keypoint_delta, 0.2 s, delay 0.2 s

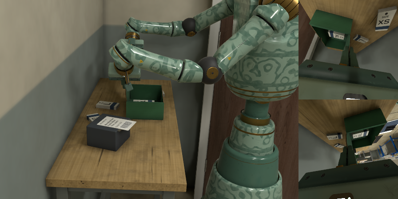R -75 380 1501, -2 73 -68, 100 1 -2, 2. L -75 385 1189, 1 73 68, -100 0 0, 2. Base. Camera 542, 1 35 94, 100 -3 0

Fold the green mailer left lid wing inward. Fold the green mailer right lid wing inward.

R507499498487501502496501499 L507500500488500499497500502 B500500500
